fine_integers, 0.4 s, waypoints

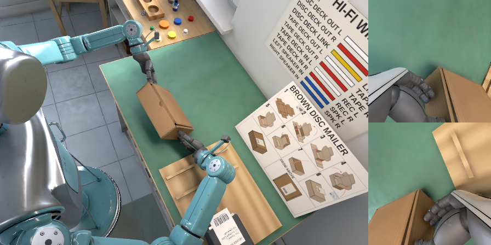R 533 -71 885, -31 94 -13, 28 -4 -96, 38, tips 15 21 124, 21 73 125, 4 74 125. L 523 170 885, -24 -96 -12, -28 -5 96, 40, tips 15 -19 124, 22 -75 126, 4 -74 125. Base. Camera 287 -311 1660, 32 33 -89, 87 -46 14
53287,-7115,88512,-16288,-4815,389,3783,1494,2052,12378,2133,7288,12544,414,7381,12517,52336,16967,88521,16410,-4235,144,4027,1538,-1901,12444,2165,-7490,12577,437,-7366,12492,0,0,0

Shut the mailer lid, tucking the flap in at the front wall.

53094,-6507,88872,-15954,-2066,2677,4212,2135,1656,12425,2132,7282,12468,412,7396,12519,52177,16343,88817,16049,-1474,-2148,4405,2012,-1501,12516,2064,-7383,12478,438,-7412,12469,13,-10,-3
